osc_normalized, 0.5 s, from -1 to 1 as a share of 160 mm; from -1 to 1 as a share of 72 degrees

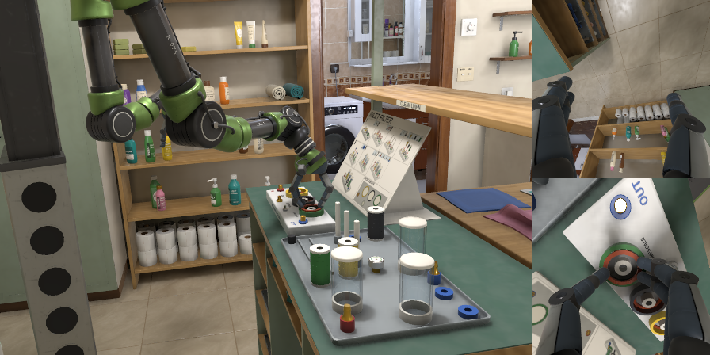R 560 -46 924, 0 0 -100, -71 71 0, 37, tips 0 -25 145, 12 29 147, -12 30 146. L 345 462 1051, 17 10 -98, -78 62 -7, 126, tips 0 75 145, 12 -74 147, -12 -74 147. Base. Camera -96 -1131 1345, 42 87 -26, 90 -44 -5

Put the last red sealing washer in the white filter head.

[-0.002, 0.002, -0.001, 0.000, 0.000, 0.000, 0.22, 0.000, -0.145, 0.025, 0.000, 0.105, 0.012, 0.000, 0.084, 0.012, 0.000, 0.000, 0.000, 0.000, 0.000, 0.000, -1.00, 0.000, 0.000, 0.000, 0.000, 0.000, 0.000, 0.000, 0.000, 0.000, 0.000, 0.000, 0.000]
